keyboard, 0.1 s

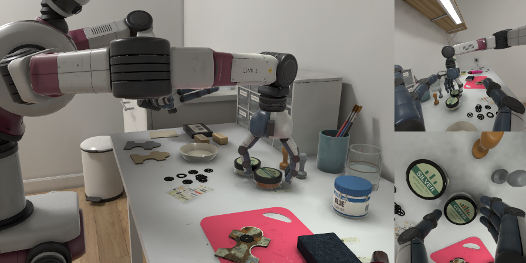R 164 340 790, -1 100 0, 98 1 -21, 74, tips 0 -46 145, 23 46 147, 0 46 147, -23 47 147. L -30 196 978, 52 -25 -82, -79 22 -57, 90, tips 0 55 145, 23 -102 129, 0 -53 147, -23 -102 129. Camera 1128, 0 30 95, 100 0 0

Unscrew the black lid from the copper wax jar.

R> f1 x5 L> x1
